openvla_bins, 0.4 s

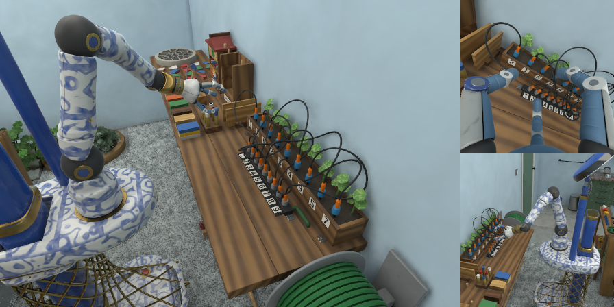R -51 -218 1082, 86 15 48, 35 51 -78, 70, tips 0 -43 146, 38 22 146, -37 21 146. Base. Camera 750, -3 -79 -61

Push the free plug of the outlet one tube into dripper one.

done
